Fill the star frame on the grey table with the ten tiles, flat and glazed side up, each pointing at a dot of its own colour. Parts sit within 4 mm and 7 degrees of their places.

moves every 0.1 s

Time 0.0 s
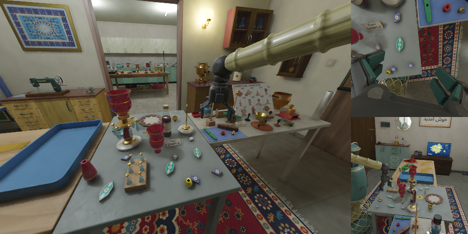C527 R550566379500600500598500480112e606479278 E512527

R500501500
R500500500
R500497500e500495499
R499493500e500491499
R499489499e500487499
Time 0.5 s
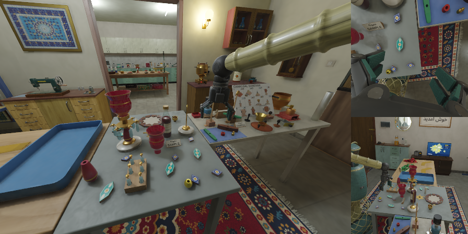C527 R550565379500600500598500480112e606479278 E512527

R500486499e500484499
R500483500e499480499
R499479500e499478499
R499476500e499477498
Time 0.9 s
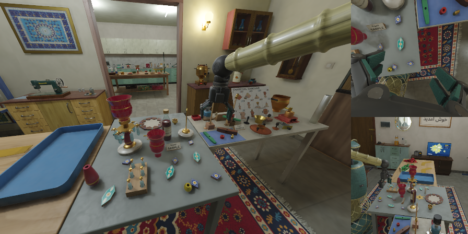C527 R550565379500600500598500480112e606479278 E512527

R500476500e499478497
R500479500e499479498
R500481500e500479499
R499480500e500479499
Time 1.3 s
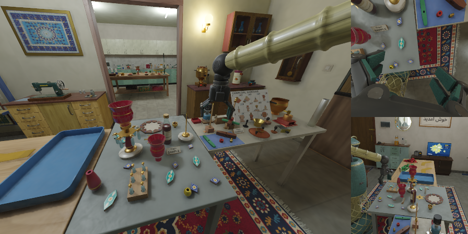C527 R550564379500600500598500480112e606478277 E512527

R499481500e500479499
R500481500e500479499
R500482500e500479499
R500480500e499478499
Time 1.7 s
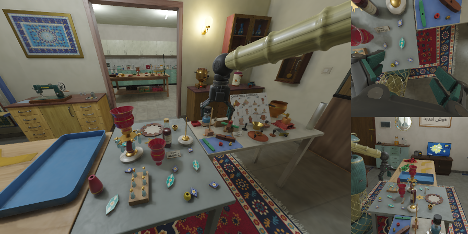C527 R550564379500600500598500480112e606479277 E512527

R499481500e499478499
R499479500e500478499
R500479500e500478498
R500480500e500478498
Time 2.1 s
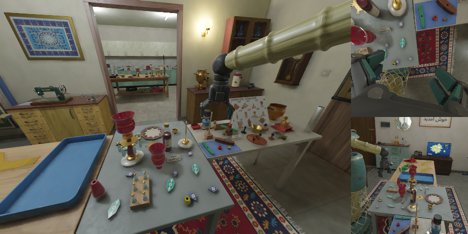C527 R550564379500600500598500480112e606478277 E512527

R500481500e500479499
R499481500e500479499
R499480500e500479499
R500481500e500479499
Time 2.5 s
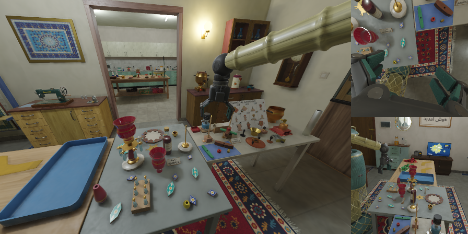C527 R550564379500600500598500480112e606479277 E512527

R500480500e500478498
R500480500e499478498
R499480500e499478499
R499481499e500479499
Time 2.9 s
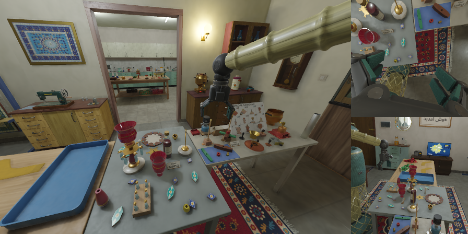C527 R550564379500600500598500480112e606478277 E512527

R500481500e500479499
R500481500e500479499
R500480500e500479499
R499480500e500479499
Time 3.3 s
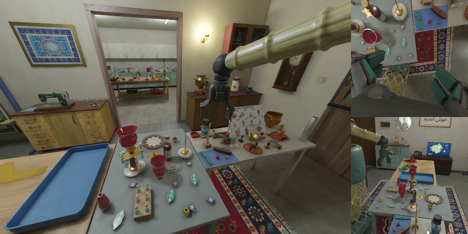C527 R550564379500600500598500480112e606479277 E512527

R499481500e500479499
R499482500e499479499
R500481500e499479498
R500481499e500479498
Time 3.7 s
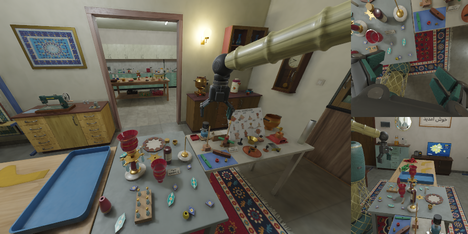C527 R550564379500600500598500480112e606478277 E512527

R500483499e501479499
R499486500e501480501
R499491500e500485501
R500495500e500492499
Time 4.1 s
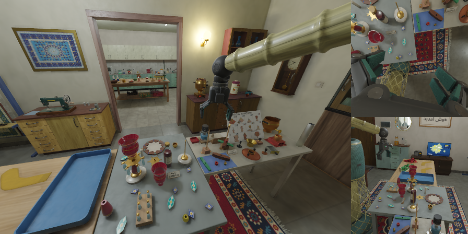C527 R550566379500600500598500480112e606479278 E512526

hold
hold
hold
hold
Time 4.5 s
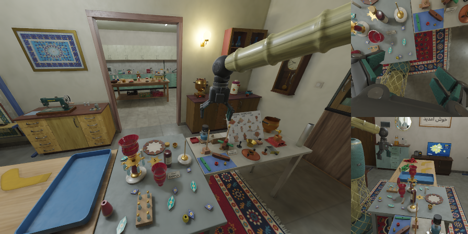C527 R550566379500600500598500480112e606479278 E512527

hold
B500500501
B500500505
B500500511
B500500516
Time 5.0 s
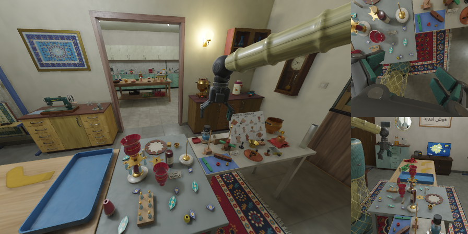C527 R550565379500600500598500480112e606479277 E512527

B500500521
R498501500 B500500527
R498501500 B500500533
B500500537
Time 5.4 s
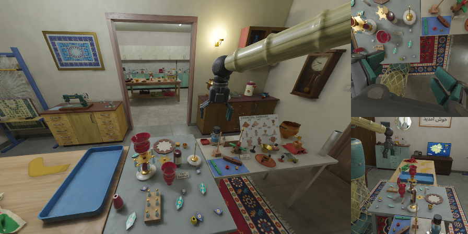C527 R549566379500600500598500480112e607479276 E512527

B500500542
B500500548
B500500552
R498501500 B500500557
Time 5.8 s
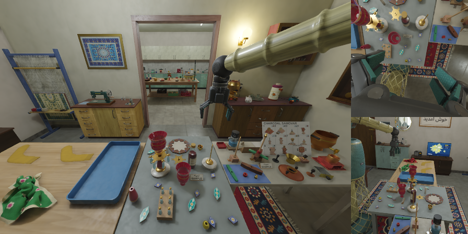C527 R549566379500600500598500480112e607479276 E512527

B500500560
B500500564
R499500500 B500500568
B500500572
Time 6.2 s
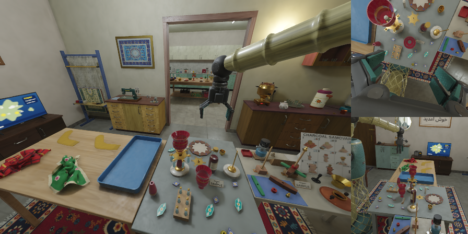C527 R549565379500600500598500480112e607479275 E512527

B500500574
B500500577
B500500578
B500500581
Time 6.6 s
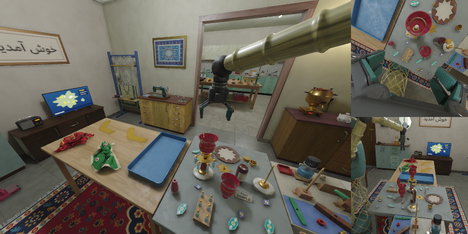C527 R549565379500600500598500480112e607479275 E512527

R499501500 B500500583
B500500585
B500500586
B500500586
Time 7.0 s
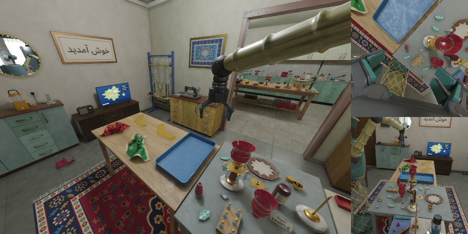C527 R549566379500600500598500480112e607479275 E512527

B500500585
B500500586
B500500586
B500500585
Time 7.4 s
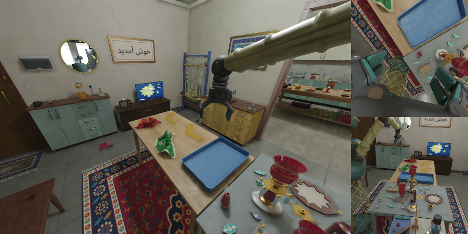C527 R549566379500600500598500480112e607479275 E512527

B500500583
B500500581
B500500580
B500500577
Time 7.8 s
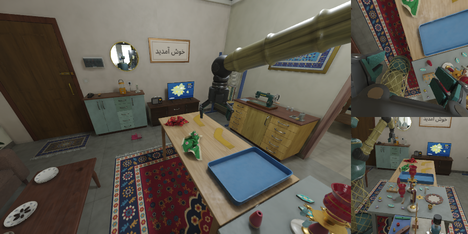C527 R549566379500600500598500480112e607479275 E512527

B500500575
B500500572
B500500570
B500500565
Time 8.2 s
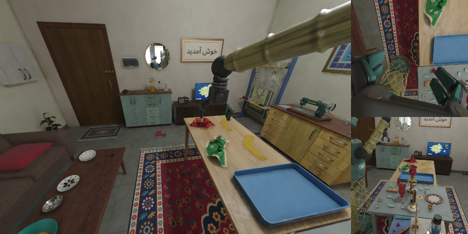C527 R549566379500600500598500480112e607479275 E512527

B500500561
B500500558
B500500553
R500501499 B500500548
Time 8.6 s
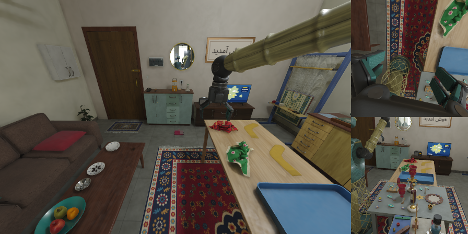C527 R549566379500600500598500480112e607479276 E512527

B500500544
R501500499 B500500539
B500500534
B500500529
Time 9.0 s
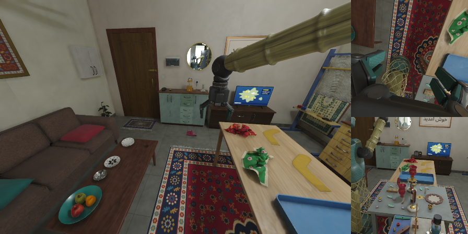C527 R549565379500600500598500480112e606479277 E512527

B500500523
B500500518
R502501499 B500500512
B500500507
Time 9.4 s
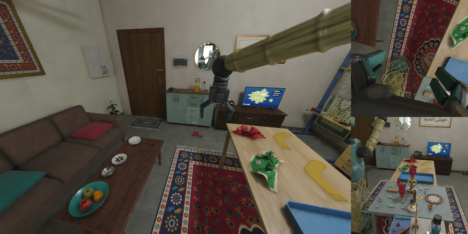C527 R550565379500600500598500480112e606479277 E512527

B501500500
B503500492
B506500482
B510500473
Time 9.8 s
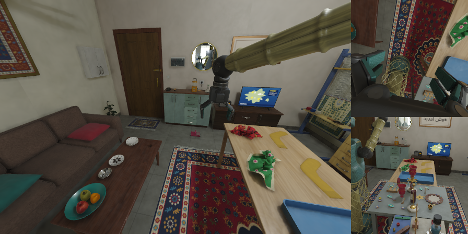C527 R550565379500600500598500480112e606479278 E512527

B513500463
R502502500 B516499454
B519499447
B522499442
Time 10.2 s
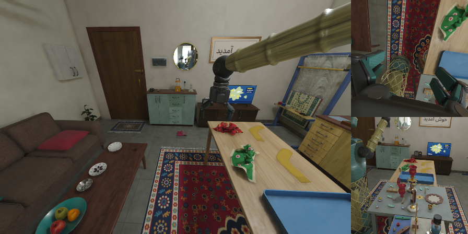C527 R550565379500600500598500480112e605479279 E512527

B524499434
R500501501 B526498428
R501501499 B528498424
B529498423
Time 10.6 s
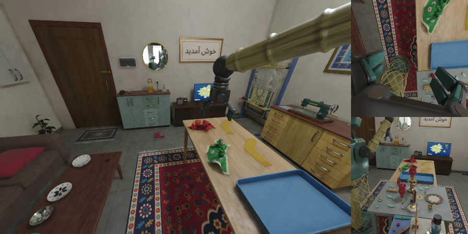C527 R550566379500600500598500480112e604479279 E512527

B529498420
B529498418
B529498419
B529498422
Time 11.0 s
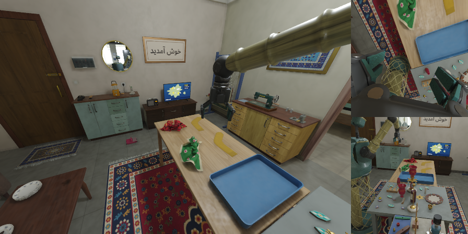C527 R550566379500600500598500480112e604479279 E512527

B528498424
B526498428
B524498434
R499500499 B522498440
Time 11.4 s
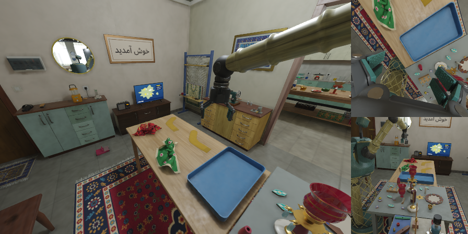C527 R550566379500600500598500480112e605479279 E512527

B520499447
B517499456
R497501500 B514499462
B510499471
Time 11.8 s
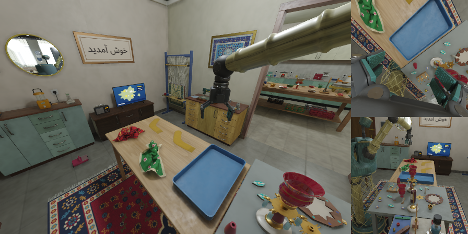C527 R550566379500600500598500480112e605479278 E512527

R498500499 B507499481
B503499491
R498501501
hold
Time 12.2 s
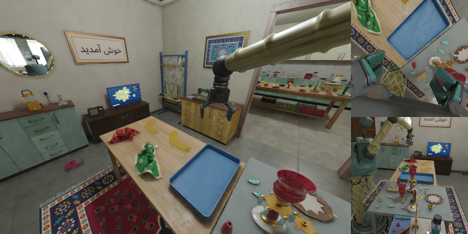C527 R550566379500600500598500480112e606479278 E512527

hold
hold
R500501499
hold
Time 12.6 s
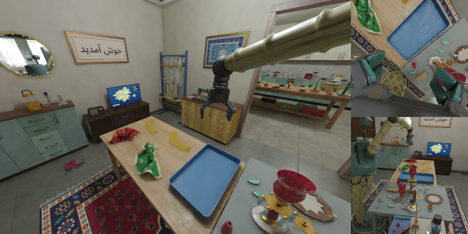C527 R550566379500600500598500480112e606479278 E512527

hold
hold
hold
B500500500
E489504
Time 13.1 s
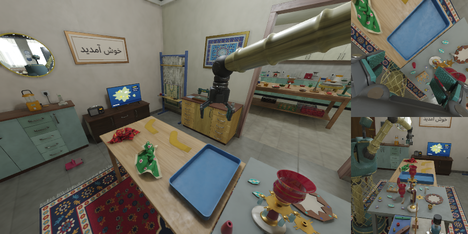C527 R549565379500600500598500480112e606479278 E512527

E465513
E432526
E400539
E375549
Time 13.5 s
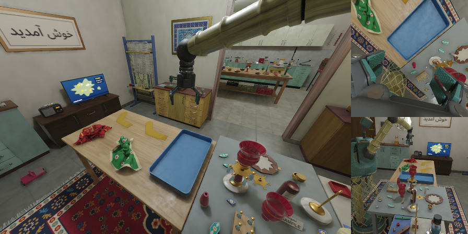C533 R502563387500600500599500510112e586476307 E495533

E361554
E361553
E375548
E402538
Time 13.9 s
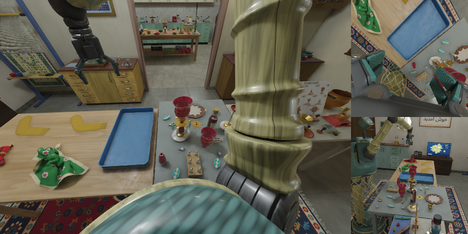C546 R415558364500600500578500563112e529471342 E461546

E438524
hold
hold
hold
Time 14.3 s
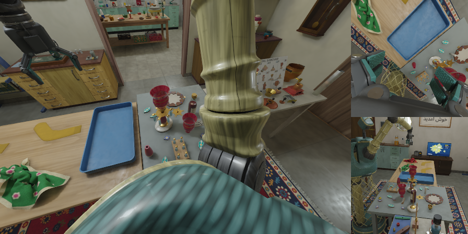C550 R396557350500600500567500574112e512470346 E452549

hold
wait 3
R500502500
R500506502499501499500
R501513504498502498500e494501499
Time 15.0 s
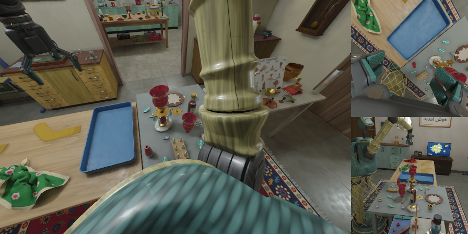C550 R395558350501600499568500573112e511470346 E452549

R501521508496504497500e490501498
R501527510495505496500e486502498
R502532513494506495500e482504499
R504538516493508494500e479506499
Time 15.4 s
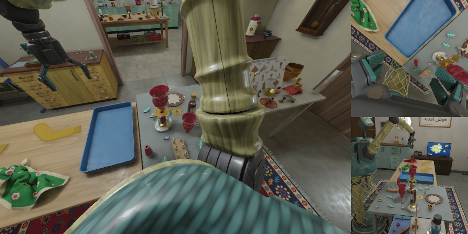C550 R397570355507599490574501567112e505472346 E452549

R506543519493510494500e477507499
R508546522493511493500e474508498
R510547524493513493500e472509498
R511548527494514494500e470510497
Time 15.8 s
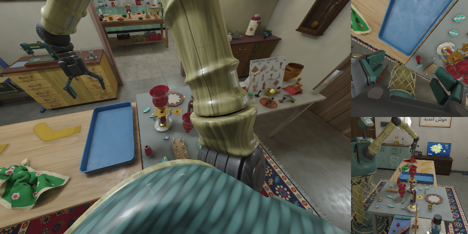C550 R400590365514596477585500553112e493476346 E452549

R513549530495515495500e469512496
R514548532496516495500e468514495
R516545535498516496500e467514494
R518543538499516496500e467515493
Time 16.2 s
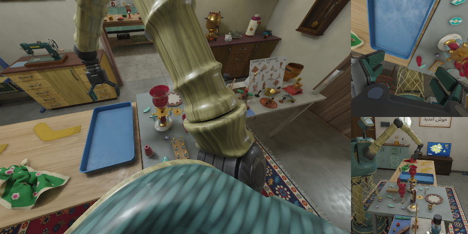C550 R407610380514594468595496531112e479483345 E452549

R518539540501517497500e467516493
R519535542503517498500e468517491
R519529543505515499500e470516490
R519524544507514499500e470517489
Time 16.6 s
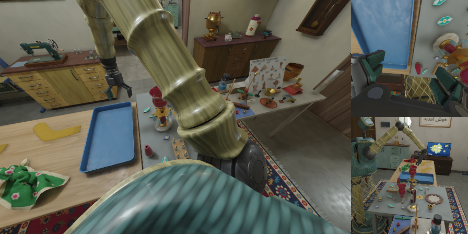C550 R415624399509594468600493506112e464492343 E452549

R518518544509513499500e471516489
R516514544509512500500e472517488
R514509543510511501500e474516488
R513505540511509501500e477515488
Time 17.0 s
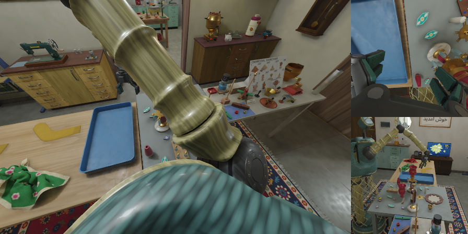C550 R422630418503598480599494488112e452501340 E452549

R511500536510507500500e480513488
R509497531510506500500e482513489
R506496528509505501500e484511489
R504495524508504501500e486509490
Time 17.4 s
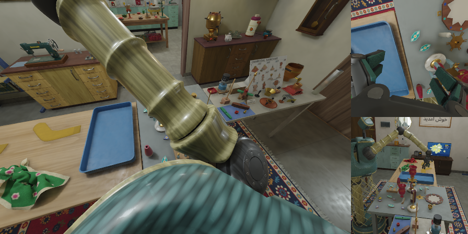C550 R425628432501600493598498478112e444507337 E452549

R503495519507503501500e489507492
R502496514506502500500e492505493
R502497510504502500500e495503495
Re497500496
